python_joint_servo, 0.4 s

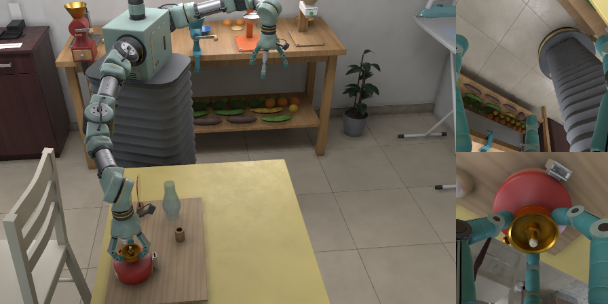R joints 50 78 -65 34 -107 89 171, 292 -786 96, 1 0 -100, 43 -90 1, 50, tips 0 -32 145, 30 16 145, -28 18 145. L joints 105 20 -92 83 -115 116 -66, 536 85 336, 0 0 -100, 0 -100 0, 142, tips 0 82 147, 71 -41 147, -71 -41 147. Torso joints 428. Base. Camera 822 -1618 1107, -21 79 -57, 97 25 -1
right.servo_j([0.867, 1.370, -1.143, 0.598, -1.872, 1.555, 2.984])
right.gripper.move(0.050)
right.move_thumb(0.000, -0.032, 0.145)
right.move_index(0.030, 0.016, 0.145)
right.move_middle(-0.028, 0.018, 0.145)
left.servo_j([1.835, 0.357, -1.610, 1.449, -2.011, 2.031, -1.152])
left.gripper.move(0.142)
left.move_thumb(0.000, 0.082, 0.147)
left.move_index(0.071, -0.041, 0.147)
left.move_middle(-0.071, -0.041, 0.147)
torso.move(0.428)
base.move(0.000, 0.000, 0.000)

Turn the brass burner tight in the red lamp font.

right.servo_j([0.609, 1.277, -0.523, 0.553, -2.300, 1.702, 3.004])
right.gripper.move(0.036)
right.move_thumb(0.000, -0.009, 0.136)
right.move_index(-0.001, -0.001, 0.131)
right.move_middle(0.001, -0.001, 0.130)
left.servo_j([1.836, 0.351, -1.612, 1.437, -2.010, 2.032, -1.158])
